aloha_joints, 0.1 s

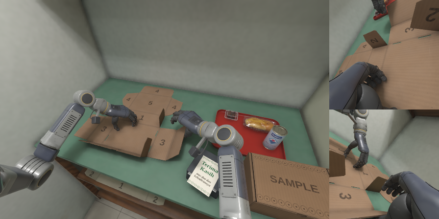R joints 18 45 -43 67 83 -59 -60, 590 22 896, 17 47 -87, 29 81 50, 54, tips 15 12 124, 21 81 125, 4 82 125, -12 82 122, -27 84 109. L joints 56 38 -49 85 54 -81 -40, 523 282 836, 1 0 -100, -77 64 0, 62, tips 17 -7 125, 21 -82 125, 4 -85 125, -12 -82 122, -28 -84 109. Torso joints 546. Base. Camera 216 -168 1411, 60 41 -69, 51 -86 -6
[0.973, 0.668, -0.854, 1.491, 0.939, -1.417, -0.694, 0.64, 0.017, -0.007, 0.125, 0.021, -0.082, 0.125, 0.004, -0.085, 0.125, -0.012, -0.082, 0.122, -0.028, -0.084, 0.109, 0.315, 0.780, -0.742, 1.163, 1.449, -1.025, -1.047, 0.57, 0.015, 0.012, 0.124, 0.021, 0.081, 0.125, 0.004, 0.082, 0.125, -0.012, 0.082, 0.122, -0.027, 0.084, 0.109, 0.546, 0.000, 0.000, 0.000]

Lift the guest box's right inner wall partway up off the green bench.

[0.976, 0.652, -0.865, 1.465, 0.926, -1.409, -0.714, 0.49, 0.015, -0.010, 0.125, 0.021, -0.078, 0.126, 0.004, -0.080, 0.126, -0.012, -0.082, 0.122, -0.027, -0.084, 0.109, 0.288, 0.814, -0.774, 1.271, 1.355, -1.024, -0.855, 0.56, 0.016, 0.012, 0.124, 0.021, 0.081, 0.125, 0.004, 0.081, 0.125, -0.012, 0.083, 0.122, -0.027, 0.084, 0.109, 0.545, 0.000, 0.000, 0.000]
